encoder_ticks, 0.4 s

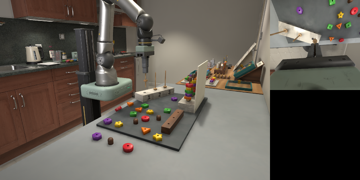R joints -2 4 -23 122 2 54 -20, 394 -131 167, 1 -1 -100, -3 -100 0, 4. Torso joints 502. Base. Camera 761 -892 314, -47 84 -28, 87 49 -2
2030,2091,1791,3438,2068,2659,1816,4,502,0,0,2048

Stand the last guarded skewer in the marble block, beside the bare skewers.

2018,2069,1800,3464,2058,2659,1843,0,502,0,0,2048
